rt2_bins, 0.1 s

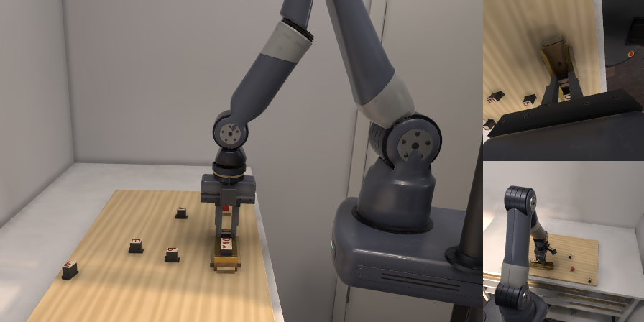R 400 80 864, 1 0 -100, -96 -28 -1, 21. Base. Camera 188 870 1269, 22 -93 -29, -97 -24 4

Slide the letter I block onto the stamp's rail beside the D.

0 127 132 128 128 128 128 255 128 128 128
